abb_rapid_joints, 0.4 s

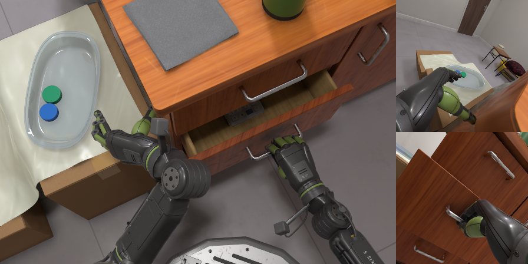R joints 13 18 -54 83 -42 -3 64, 450 63 403, 45 45 -77, 54 55 64, 0, tips 14 47 122, 21 53 126, 4 48 124, -12 47 121, -28 59 110. L joints -6 13 -11 137 129 107 -48, 364 366 614, 78 35 -51, 48 -87 13, 96, tips 15 12 123, 21 -106 124, 4 -106 125, -13 -107 122, -28 -104 102. Torso joints 105. Camera 107 123 1485, 29 11 -95, 33 -94 -1
T_ROB_R: MoveAbsJ [13.3,17.5,-53.7,83.3,-41.7,-2.9,63.9], vmax, fine, tool0;
T_ROB_R: g_MoveTo 0.0;
T_ROB_R: Set_thumb [14.2,47.5,122.4];
T_ROB_R: Set_index [21.0,52.7,125.6];
T_ROB_R: Set_middle [4.1,48.1,123.7];
T_ROB_R: Set_ring [-12.1,47.4,121.2];
T_ROB_R: Set_little [-28.0,59.0,109.7];
T_ROB_L: MoveAbsJ [-6.0,12.9,-11.3,137.2,128.6,106.7,-48.0], vmax, fine, tool0;
T_ROB_L: g_MoveTo 96.0;
T_ROB_L: Set_thumb [15.0,12.0,123.1];
T_ROB_L: Set_index [21.1,-105.6,124.2];
T_ROB_L: Set_middle [4.0,-106.2,125.3];
T_ROB_L: Set_ring [-12.6,-106.9,121.5];
T_ROB_L: Set_little [-28.1,-104.4,102.2];
Set_torso [105.0];

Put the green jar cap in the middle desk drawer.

T_ROB_R: MoveAbsJ [-2.8,27.9,-44.7,98.2,-43.5,0.6,61.2], vmax, fine, tool0;
T_ROB_R: Set_thumb [19.0,74.3,107.6];
T_ROB_R: Set_index [19.8,33.4,116.3];
T_ROB_R: Set_middle [4.7,42.5,120.9];
T_ROB_R: Set_ring [-12.1,44.4,119.2];
T_ROB_R: Set_little [-27.4,55.0,108.9];
T_ROB_L: MoveAbsJ [-6.1,12.9,-11.1,137.2,128.8,106.5,-47.8], vmax, fine, tool0;
